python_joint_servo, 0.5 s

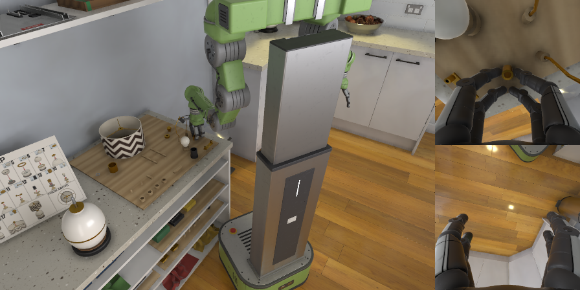R joints 66 -13 44 79 55 -141 -57, 233 -543 900, 0 0 -100, 71 71 0, 126, tips 18 -74 147, 18 74 147, -18 74 147, -18 -74 147. L joints 1 -19 39 71 144 111 -36, 425 200 788, 0 0 -100, 100 0 0, 16, tips 18 16 147, 18 -16 147, -18 -8 147, -18 10 147. Torso joints 790. Base. Camera -824 635 1734, 73 -32 -61, -42 -91 -3
right.servo_j([1.156, -0.230, 0.760, 1.377, 0.956, -2.461, -0.986])
right.gripper.move(0.126)
right.move_thumb(0.018, -0.074, 0.147)
right.move_index(0.018, 0.074, 0.147)
right.move_middle(-0.018, 0.074, 0.147)
right.move_ring(-0.018, -0.074, 0.147)
left.servo_j([0.009, -0.326, 0.678, 1.234, 2.514, 1.930, -0.634])
left.gripper.move(0.016)
left.move_thumb(0.018, 0.016, 0.147)
left.move_index(0.018, -0.016, 0.147)
left.move_middle(-0.018, -0.008, 0.147)
left.move_ring(-0.018, 0.010, 0.147)
torso.move(0.790)
base.move(0.000, 0.000, 0.000)

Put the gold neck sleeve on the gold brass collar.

left.gripper.move(0.000)
left.move_thumb(0.018, 0.005, 0.143)
left.move_index(0.018, -0.003, 0.142)
left.move_middle(-0.018, 0.006, 0.140)
left.move_ring(-0.018, -0.003, 0.141)
